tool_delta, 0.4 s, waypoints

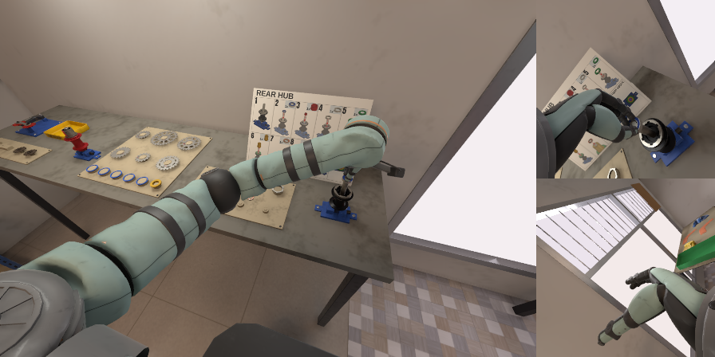R 360 -40 131, 4 -9 100, 100 4 -4, 81, tips 13 -10 103, 18 89 104, 3 90 105. L 209 377 389, 2 100 4, -35 4 -94, 8, tips 12 -29 105, 20 -49 105, 5 -49 105. Base. Head 18 41. Camera 549, -2 70 71, 100 2 0

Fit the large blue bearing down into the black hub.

R500500502500500500500 L499499518499500500499t500500500i500500501m500499501 B500500500
